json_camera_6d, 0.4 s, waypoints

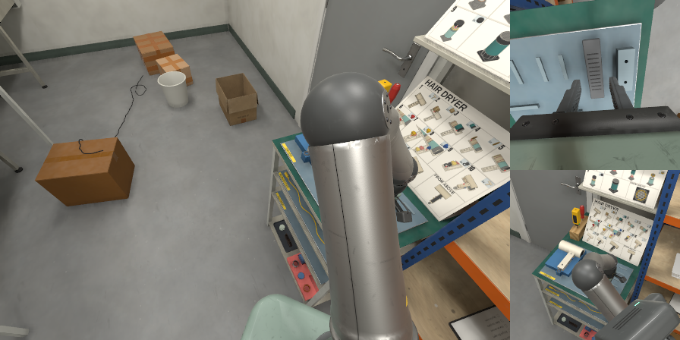R 334 136 730, 0 62 78, -94 26 -21, 44. Camera 1546, 0 -62 -78
{"arm": {"position": [0.334, 0.136, 0.730], "rotation": [0.332, 0.738, -0.587, -0.943, 0.259, -0.208], "gripper": 0.044}}

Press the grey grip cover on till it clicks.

{"arm": {"position": [0.335, 0.141, 0.736], "rotation": [0.340, 0.736, -0.585, -0.940, 0.265, -0.213], "gripper": 0.044}}
